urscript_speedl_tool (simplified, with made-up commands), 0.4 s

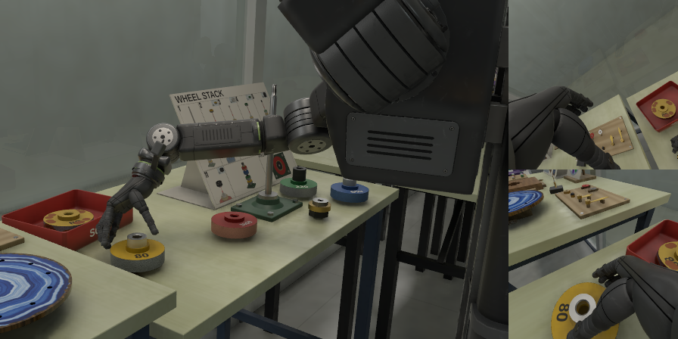R -213 409 977, 28 74 -61, -96 24 -15, 80, tips 12 -7 104, 18 86 105, 3 86 105, -10 86 103, -23 84 88. L -277 -18 913, 0 100 0, 95 0 -31, 81, tips 13 10 103, 18 -89 104, 3 -90 105, -11 -90 102, -24 -88 86. Base. Camera 1207, 1 27 96, 100 -5 0

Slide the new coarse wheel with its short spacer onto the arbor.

right: speedl(in_tool([-0.021, 0.011, 0.038, 0.00, 0.00, 0.00]), a=5)
right: rq_move(2)
right: set_thumb([0.000, 0.000, 0.000])
right: set_index([0.000, 0.000, 0.000])
right: set_middle([0.000, 0.000, 0.000])
right: set_ring([0.000, 0.000, 0.000])
right: set_little([0.000, 0.000, 0.000])
left: speedl(in_tool([0.000, 0.000, 0.000, 0.00, 0.00, 0.00]), a=5)
left: rq_move(0)
left: set_thumb([0.000, 0.000, 0.000])
left: set_index([0.000, 0.000, 0.000])
left: set_middle([0.000, 0.000, 0.000])
left: set_ring([0.000, 0.000, 0.000])
left: set_little([0.000, 0.000, 0.000])
set_base([0.000, 0.000, 0.000])
